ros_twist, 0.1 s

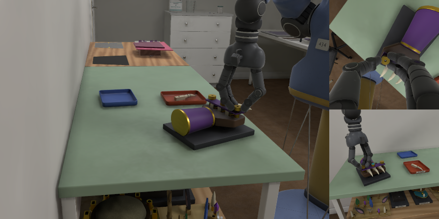R 718 96 922, 0 0 -100, 42 -91 0, 14, tips 0 -18 176, 15 17 178, -15 19 178. Camera 1366 749 1225, -49 -80 -34, -86 51 3

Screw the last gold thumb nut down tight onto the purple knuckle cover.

twist: {linear: {x: 0.002, y: 0.004, z: -0.001}, angular: {x: 0.03, y: 0.00, z: -1.99}}
gripper: {position: 0.000}
thumb: {thumb_x: 0.000, thumb_y: 0.000, thumb_z: 0.000}
index: {index_x: 0.000, index_y: 0.000, index_z: 0.000}
middle: {middle_x: 0.000, middle_y: 0.000, middle_z: 0.000}
